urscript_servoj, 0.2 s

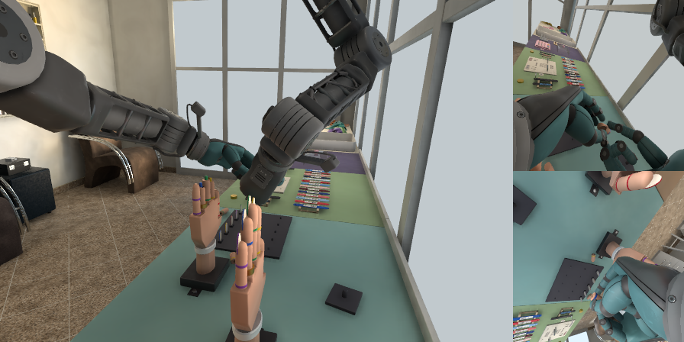R joints -29 29 -92 98 -68 -97 -3, -54 -149 208, 61 -72 -32, 27 58 -77, 4, tips 16 33 124, 15 60 126, 7 45 66, -10 42 58. L joints -27 12 -52 100 49 -55 -17, -28 -144 223, -77 -31 -56, -42 90 9, 15, tips 15 -32 124, 24 -62 125, 7 -62 125, -10 -40 66. Torso joints 676. Camera -503 283 425, 72 -63 -28, -66 -75 2
servoj([-0.5126, 0.5125, -1.5975, 1.7182, -1.1932, -1.6979, -0.0477]) # right
rq_move(245) # right
set_thumb([0.016, 0.033, 0.124]) # right
set_index([0.015, 0.060, 0.126]) # right
set_middle([0.007, 0.045, 0.066]) # right
set_ring([-0.010, 0.042, 0.058]) # right
servoj([-0.4780, 0.2110, -0.9115, 1.7392, 0.8603, -0.9628, -0.2979]) # left
rq_move(216) # left
set_thumb([0.015, -0.032, 0.124]) # left
set_index([0.024, -0.062, 0.125]) # left
set_middle([0.007, -0.062, 0.125]) # left
set_ring([-0.010, -0.040, 0.066]) # left
set_torso([0.676])

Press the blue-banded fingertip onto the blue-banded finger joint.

rq_move(255) # right
set_thumb([0.017, 0.040, 0.122]) # right
set_index([0.017, 0.052, 0.124]) # right
set_middle([0.007, 0.045, 0.065]) # right
set_ring([-0.010, 0.042, 0.057]) # right
servoj([-0.4784, 0.2095, -0.9131, 1.7368, 0.8595, -0.9609, -0.2987]) # left
rq_move(235) # left
set_thumb([0.015, -0.036, 0.124]) # left
set_index([0.024, -0.057, 0.125]) # left
set_middle([0.007, -0.057, 0.125]) # left
set_ring([-0.010, -0.041, 0.065]) # left
